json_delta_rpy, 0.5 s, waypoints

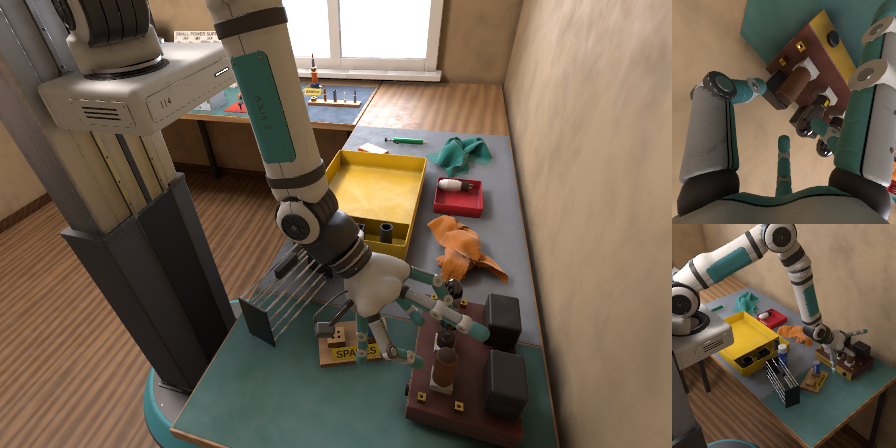R 643 -213 164, 70 -11 -71, 15 99 0, 76, tips 0 -46 147, 111 -36 131, 27 37 146, -27 37 146, -112 -36 129. Base. Camera 636 -552 632, -26 74 -62, 96 29 -6

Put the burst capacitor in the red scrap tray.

{"arm": {"position": {"x": 11.8, "y": -1.1, "z": -14.0}, "rotation": {"roll": 0.0, "pitch": 0.0, "yaw": -0.1}, "grip": 0.43, "thumb": {"thumb_x": 0.0, "thumb_y": 5.0, "thumb_z": 0.0}, "index": {"index_x": 2.2, "index_y": -1.3, "index_z": -2.2}, "middle": {"middle_x": -2.0, "middle_y": -4.0, "middle_z": 0.0}, "ring": {"ring_x": 2.0, "ring_y": -3.0, "ring_z": 0.0}, "little": {"little_x": -0.3, "little_y": 0.1, "little_z": -0.4}}, "base": {"forward": -0.1, "left": -0.1, "turn_left": 0.0}}
